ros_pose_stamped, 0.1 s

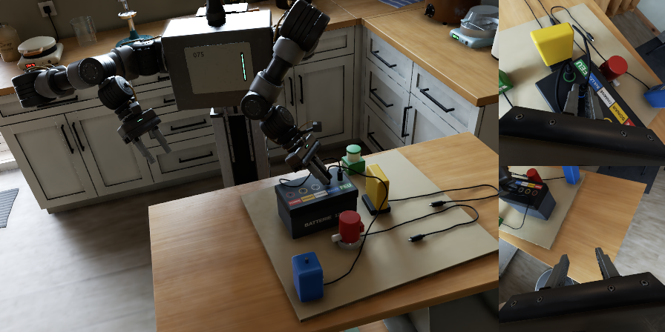R 477 -156 244, 38 50 -78, 79 -61 0, 50. L 508 307 145, 30 60 -74, 89 -45 0, 13. Base. Camera 1507 230 939, -80 -11 -59, -5 99 -12
right_pose: {position: {x: 0.4774, y: -0.1564, z: 0.2438}, orientation: {x: -0.845, y: -0.418, z: -0.299, w: 0.146}}
right_gripper: {position: 0.0499}
left_pose: {position: {x: 0.5081, y: 0.3071, z: 0.1446}, orientation: {x: -0.795, y: -0.488, z: -0.306, w: 0.189}}
left_gripper: {position: 0.0134}
base: {forward: 0.0000, left: 0.0000, turn_left: 0.000}

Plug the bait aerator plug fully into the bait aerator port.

right_pose: {position: {x: 0.4774, y: -0.1565, z: 0.2437}, orientation: {x: -0.845, y: -0.418, z: -0.299, w: 0.145}}
left_pose: {position: {x: 0.5083, y: 0.3070, z: 0.1444}, orientation: {x: -0.795, y: -0.488, z: -0.307, w: 0.189}}
left_gripper: {position: 0.0288}
